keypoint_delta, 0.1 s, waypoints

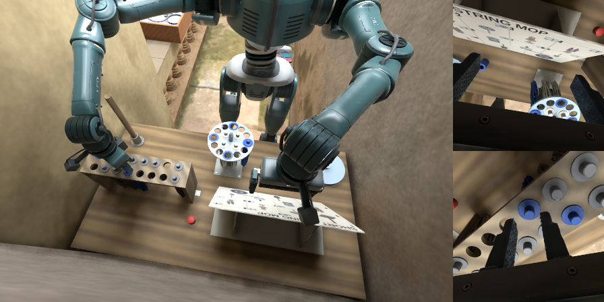R -313 607 277, 2 100 2, -81 0 58, 29. L 128 468 153, 1 100 0, -99 1 14, 110. Base. Camera 841, 1 87 49, 100 -2 0

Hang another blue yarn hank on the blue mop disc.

R497522499498500498498500498 L501499499498500502498502499 B500500500
